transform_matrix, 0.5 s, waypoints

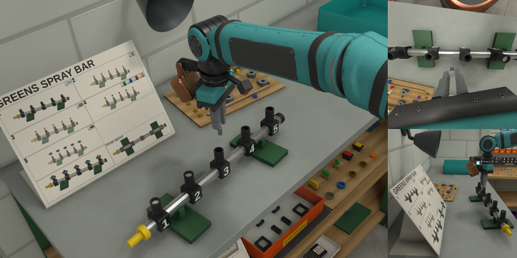R 589 46 159, 1 -1 -100, -53 85 -1, 15. Base. Camera -133 446 782, 72 -33 -61, -49 -87 -10
matrix: -0.850 -0.526 0.008 0.589 -0.527 0.850 -0.006 0.046 -0.004 -0.009 -1.000 0.159; gripper: 0.015
base: 0.000 0.000 0.000

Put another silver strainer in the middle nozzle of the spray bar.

matrix: -0.850 -0.526 0.002 0.551 -0.526 0.850 0.000 0.076 -0.002 -0.001 -1.000 0.157; gripper: 0.013
